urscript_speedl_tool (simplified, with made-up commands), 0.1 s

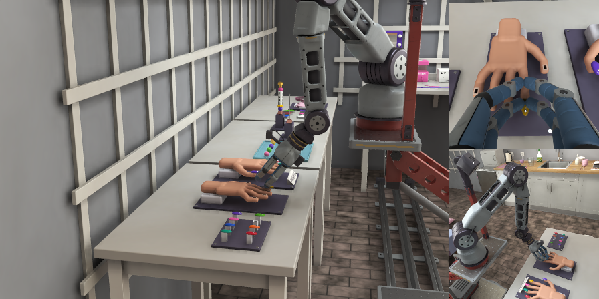R 114 532 1626, -61 78 14, 23 0 97, 0, tips 18 -6 146, 18 7 146, -18 9 146, -18 -7 145. Camera 606, 0 26 97, 100 2 0

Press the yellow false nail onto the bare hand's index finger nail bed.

speedl(in_tool([-0.007, 0.006, 0.009, 0.00, 0.00, 0.00]), a=5)
rq_move(254)
set_thumb([0.000, 0.000, 0.000])
set_index([0.000, 0.000, 0.000])
set_middle([0.000, 0.000, 0.000])
set_ring([0.000, 0.000, 0.000])
